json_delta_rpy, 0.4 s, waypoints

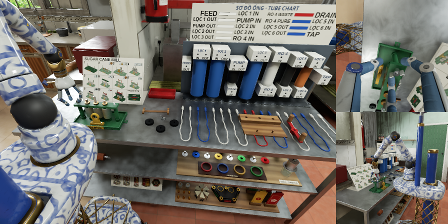R 413 158 142, 1 -1 -100, 97 -26 1, 48, tips 0 -31 147, 27 15 147, -30 16 147. Base. Camera -315 -447 649, 80 9 -59, 11 -99 0

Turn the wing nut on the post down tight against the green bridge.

{"arm": {"position": {"x": -5.8, "y": 23.3, "z": -0.6}, "rotation": {"roll": 0.0, "pitch": 0.1, "yaw": -0.1}, "grip": 0.32, "thumb": {"thumb_x": 0.0, "thumb_y": -0.6, "thumb_z": 0.3}, "index": {"index_x": 0.0, "index_y": 0.1, "index_z": -0.1}, "middle": {"middle_x": 3.5, "middle_y": -5.8, "middle_z": -1.0}}, "base": {"forward": 0.0, "left": 0.1, "turn_left": 0.0}}
